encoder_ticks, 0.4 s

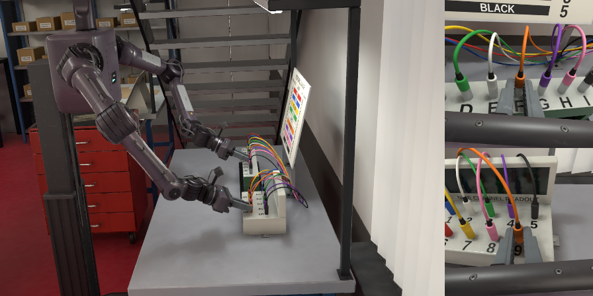R joints 52 51 -115 81 36 -22 83, 594 -269 931, 89 15 -43, 17 -99 0, 12. L joints 62 35 -122 84 33 -41 87, 611 123 960, 89 -16 -42, -18 -98 1, 12. Torso joints 917. Base. Camera 549 -1727 1630, -2 95 -32, 100 0 -5
2644,2626,744,2964,2455,1798,2993,12,2753,2444,658,3003,2425,1584,3042,12,917,0,0,2048

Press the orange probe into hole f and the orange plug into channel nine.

2638,2619,745,2953,2464,1800,2992,27,2758,2431,641,2989,2431,1582,3056,27,917,0,0,2048
